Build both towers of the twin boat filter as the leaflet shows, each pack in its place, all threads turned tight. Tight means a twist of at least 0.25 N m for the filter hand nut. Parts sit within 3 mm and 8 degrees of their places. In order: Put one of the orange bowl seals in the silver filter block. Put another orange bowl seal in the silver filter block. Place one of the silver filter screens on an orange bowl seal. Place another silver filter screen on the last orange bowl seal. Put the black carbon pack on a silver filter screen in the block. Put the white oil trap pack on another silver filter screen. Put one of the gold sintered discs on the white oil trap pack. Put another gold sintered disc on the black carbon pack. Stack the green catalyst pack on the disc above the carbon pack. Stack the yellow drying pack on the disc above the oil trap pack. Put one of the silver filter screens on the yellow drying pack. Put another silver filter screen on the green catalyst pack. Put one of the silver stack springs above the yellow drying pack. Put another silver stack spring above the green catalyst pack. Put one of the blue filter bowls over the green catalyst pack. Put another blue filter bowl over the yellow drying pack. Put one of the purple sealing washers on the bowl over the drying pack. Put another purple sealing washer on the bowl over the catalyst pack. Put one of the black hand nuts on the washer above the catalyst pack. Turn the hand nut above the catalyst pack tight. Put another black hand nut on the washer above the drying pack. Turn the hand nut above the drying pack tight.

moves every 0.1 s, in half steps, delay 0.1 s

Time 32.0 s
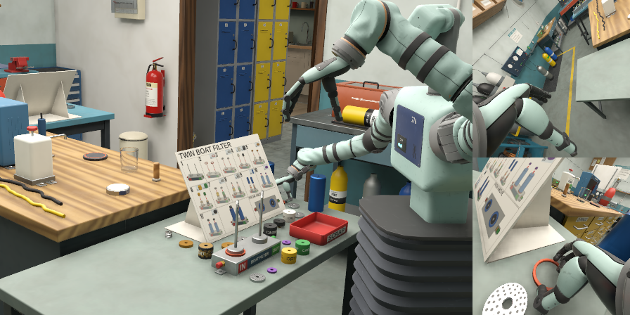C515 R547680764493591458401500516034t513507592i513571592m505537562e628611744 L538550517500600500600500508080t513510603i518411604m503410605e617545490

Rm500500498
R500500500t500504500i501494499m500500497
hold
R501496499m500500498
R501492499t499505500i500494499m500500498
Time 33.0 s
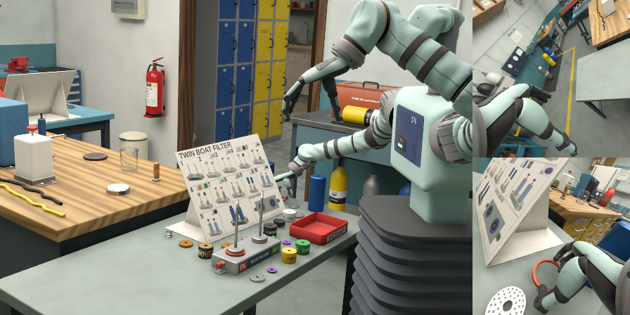C515 R547675764494591458401500515033t513508593i513570592m505537557e630608746 L537550517500600500600500508080t513510603i518411604m503410605e617545490

R527424493500492500500t500510499i501490498m500500498
R533422494499490501500
R534422489499490501500m500501498
R530424477497490500500
R522430462499490499500
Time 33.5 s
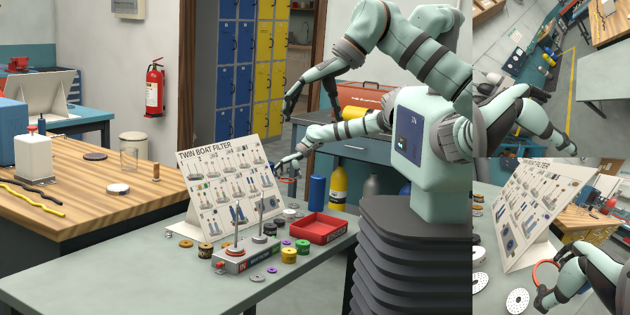C515 R555655762496591459400500508034t513508593i513570592m505538554e641594751 L538549517500600500600500508080t513510603i518411604m503410605e617545490

R511440448499490499500
R500448436497490500500
R493456429499490501500e504456507
R486464425499492501500e491460508
R482472423497492500500
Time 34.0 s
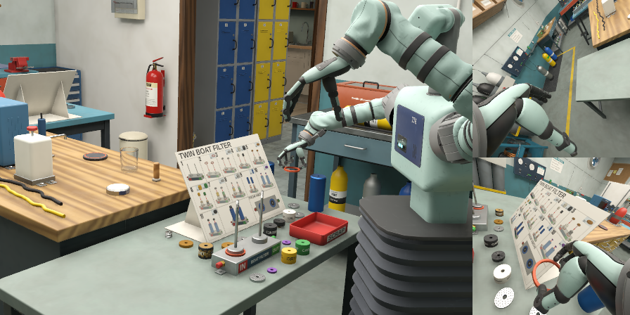C515 R556641746500591459400500500034t513508593i513570592m505538553e647580753 L538550517500600500600500508080t513510603i518411604m503410605e617545490

R479476423499490499500
R478480422500490500500
R475482422499490501500
R475482422499492501500
R476484423499492501500
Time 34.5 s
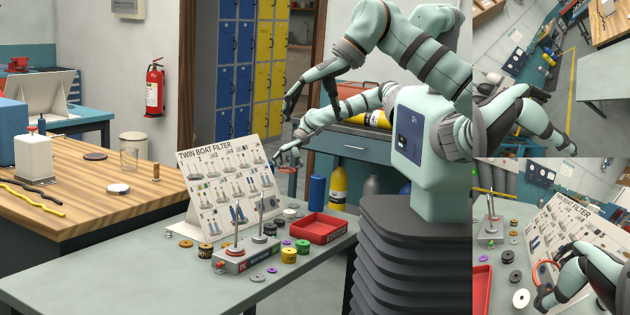C515 R549636724504591458400500491034t513508593i513570592m505538553e639571755 L538550517500600500600500508080t513510603i518411604m503410605e617544490

R475484422499492501500e436450503
R475482422500492500500e422440497
R479484429500494500500e420438489
R481486440499496501500e431446486
R487488452e456480492
